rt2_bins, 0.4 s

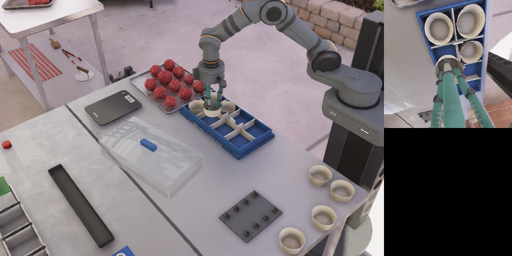R 408 -412 106, 0 1 -100, -87 -50 -1, 37. Base. Camera 1218 541 1092, -44 -60 -66, -78 62 -5

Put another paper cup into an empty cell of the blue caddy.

0 128 121 93 128 129 128 180 128 128 128
